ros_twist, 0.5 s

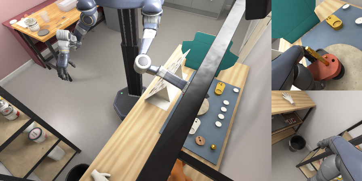R 405 -281 289, 0 0 -100, 100 0 0, 96, tips 15 -12 123, 21 106 124, 4 106 125, -13 107 122, -28 104 102. L 316 552 104, 1 6 -100, 94 -35 -1, 49, tips 14 -16 124, 24 -80 125, 8 -79 126, -10 -43 56, -22 -42 51. Base. Camera 986 351 1021, -57 -18 -80, -23 97 -6

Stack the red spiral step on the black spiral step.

right_twist: {linear: {x: 0.000, y: 0.000, z: 0.000}, angular: {x: 0.00, y: 0.00, z: 0.00}}
right_gripper: {position: 0.096}
right_thumb: {thumb_x: 0.000, thumb_y: 0.000, thumb_z: 0.000}
right_index: {index_x: 0.000, index_y: 0.000, index_z: 0.000}
right_middle: {middle_x: 0.000, middle_y: 0.000, middle_z: 0.000}
right_ring: {ring_x: 0.000, ring_y: 0.000, ring_z: 0.000}
right_little: {little_x: 0.000, little_y: 0.000, little_z: 0.000}
left_twist: {linear: {x: 0.001, y: -0.001, z: -0.027}, angular: {x: 0.00, y: 0.00, z: 0.00}}
left_gripper: {position: 0.034}
left_thumb: {thumb_x: 0.002, thumb_y: 0.000, thumb_z: 0.000}
left_index: {index_x: 0.000, index_y: 0.000, index_z: 0.000}
left_middle: {middle_x: 0.000, middle_y: 0.000, middle_z: 0.000}
left_ring: {ring_x: 0.000, ring_y: 0.000, ring_z: 0.000}
left_little: {little_x: 0.000, little_y: 0.000, little_z: 0.000}
cmd_vel: {linear: {x: 0.000, y: 0.000}, angular: {z: 0.000}}
